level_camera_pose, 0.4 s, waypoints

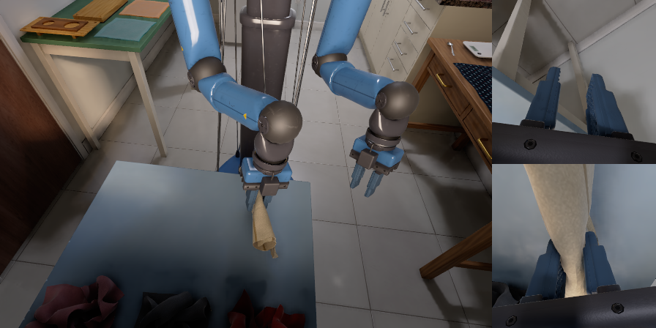R 39 523 327, -13 98 -13, 97 15 16, 23. L 305 530 383, -3 97 -26, 62 -18 -76, 30. Base. Camera 727, 2 76 65, 100 -3 0
R510631332487598487597515516023 L576633346497597474562482424030 B500500500

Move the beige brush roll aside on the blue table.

R512630330486598488599513490016
